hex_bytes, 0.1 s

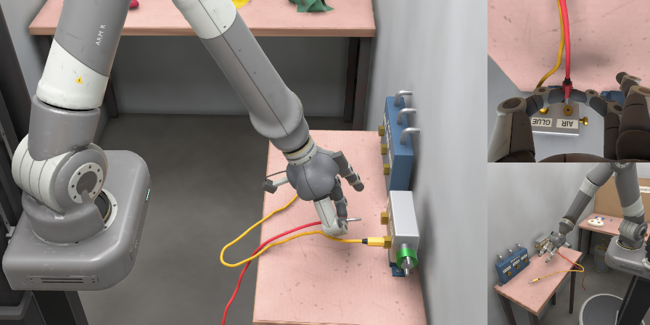R 157 891 863, 46 88 -9, 13 4 99, 7, tips 0 -19 158, 30 94 176, 0 11 161, -30 94 176. Camera 969, -3 65 76, 100 4 0

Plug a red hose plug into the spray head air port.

800800800800800800FFF800800800800800800800800800800800800
